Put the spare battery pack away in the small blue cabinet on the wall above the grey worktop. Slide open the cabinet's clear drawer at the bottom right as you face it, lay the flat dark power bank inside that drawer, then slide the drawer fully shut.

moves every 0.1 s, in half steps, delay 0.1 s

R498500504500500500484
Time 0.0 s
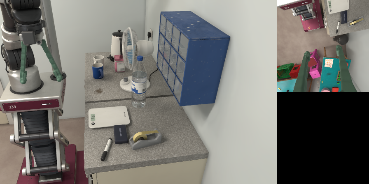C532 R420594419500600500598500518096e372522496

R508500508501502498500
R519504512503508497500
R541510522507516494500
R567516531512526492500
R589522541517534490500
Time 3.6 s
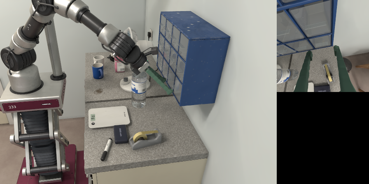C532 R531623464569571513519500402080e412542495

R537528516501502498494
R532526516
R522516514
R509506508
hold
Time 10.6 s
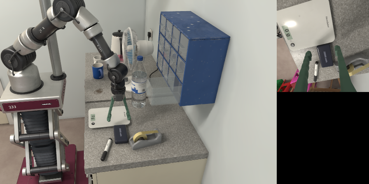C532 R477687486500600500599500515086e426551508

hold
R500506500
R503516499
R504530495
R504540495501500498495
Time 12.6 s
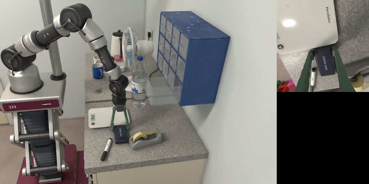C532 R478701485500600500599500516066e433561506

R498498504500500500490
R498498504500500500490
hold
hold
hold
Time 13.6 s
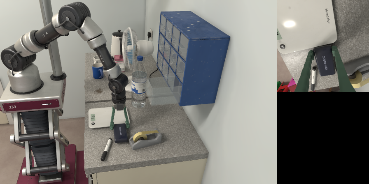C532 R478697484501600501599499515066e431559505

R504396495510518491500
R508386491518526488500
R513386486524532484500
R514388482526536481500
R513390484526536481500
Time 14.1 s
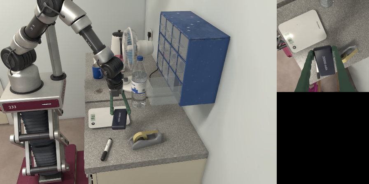C532 R480670481513598515599488492066e415544499

R515390485528536481500
R515392485528536481500
R514390482526536481500
R514390482526536481500
R515390485528536481500
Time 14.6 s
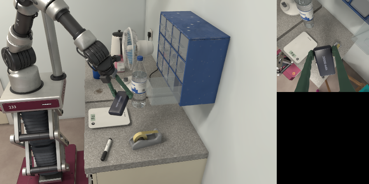C532 R484641476538587530587477455066e396533493

R516392483528536481500
R519392482526536481500
R522394484526536481500
R531400483526536481500
R544404480526536481500
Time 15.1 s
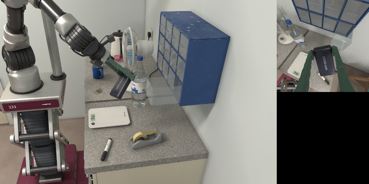C532 R489612471563570533562480424066e382526495

R557410479526536481500
R572420479526536481500
R583430479526536481500
R582444481522532484500
R572452485519526486500
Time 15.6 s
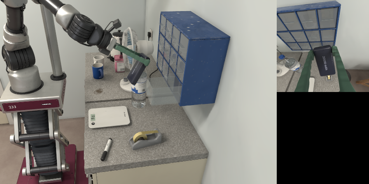C532 R508591464583550523531493405066e381525495

R551466494513520490500
R529480497507512494500
R513492501503506497500
hold
R498498504
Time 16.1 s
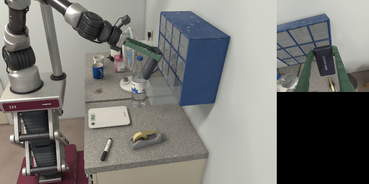C532 R518585461589543517518500402066e385527494

hold
R499498506
R510500507
R523502508
R543510512
R555520515
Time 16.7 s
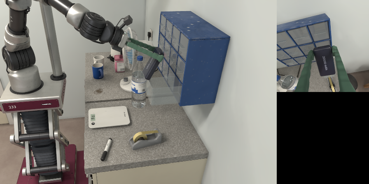C532 R520585462589543517518500402066e387528493

R542542514499500502500
R520562509498500504500
R504570506498500504500
R498566504498500506500
R498558504499500506500
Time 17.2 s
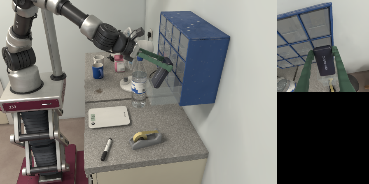C532 R529598464588545517519500402066e396534488

R499544506499500506500
R498534504498500506500
R498528504498500506500
R498524504499500506500
R498520504499500506500
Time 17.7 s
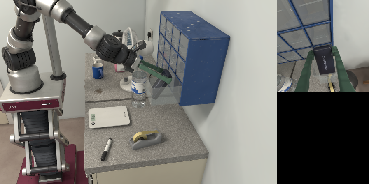C532 R529611464585550516519500402066e399538486

R498510504
R499502506500500500510
R498500506500500500509
hold
R498500504
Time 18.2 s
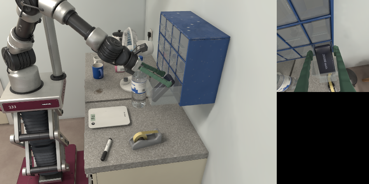C532 R530614464583553516519500402076e401539486

hold
R498496504
R498492504
hold
hold
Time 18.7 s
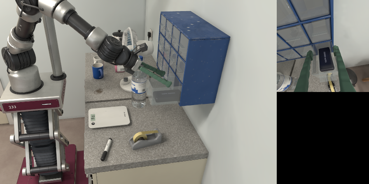C532 R529613464583553516519500402076e401538487

hold
R487496501500500500494
R470492498500500500477
R444490493498500504500
R422492488497500512467
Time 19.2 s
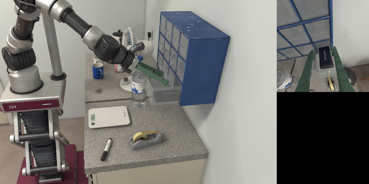C532 R525612463583553516519500402053e399537487

R408502486498500521500
R405516487495500526500
R436538492495500522500
R477554499499500513500
R513548506499500506500
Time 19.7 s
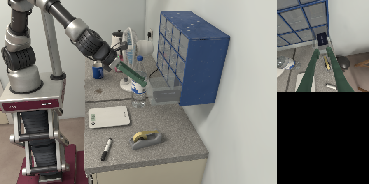C532 R505617459573567513518499402026e389529493

R533524510
R542506514
R546500514
R559500515
R571498518
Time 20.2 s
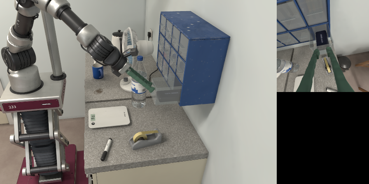C532 R517622461572568514519500402026e400535492

R575498519
R572498520
R556500516
R543498512
R533498510
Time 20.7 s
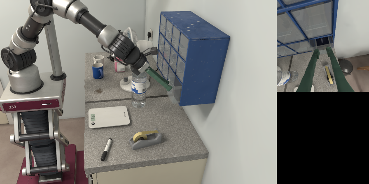C532 R533622465572568514519500402026e411542494

R531498509
R526500509
R522500510
R510498507
R503498503
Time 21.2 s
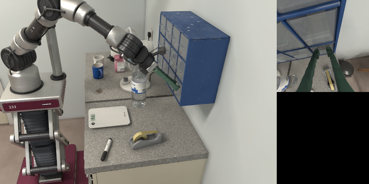C532 R540622466572568513519500402026e417546495

hold
hold
R493498501
R478498499500500500513
R452496495
R432490490500500500540
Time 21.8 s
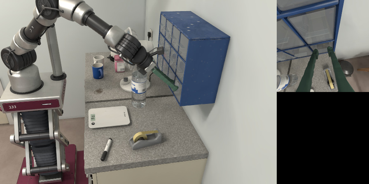C532 R537622465572568514519500402039e415545495

R425484487500500500540
R426480490500500500540
R444484493500500500518
R464488497
R484496502
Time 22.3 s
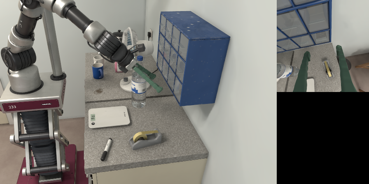C532 R519618462573568513518499402096e401535493

R497498503
hold
hold
hold
hold
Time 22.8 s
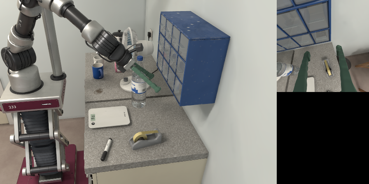C532 R518618462572568513518500402096e400534493

hold
hold
hold
hold
hold
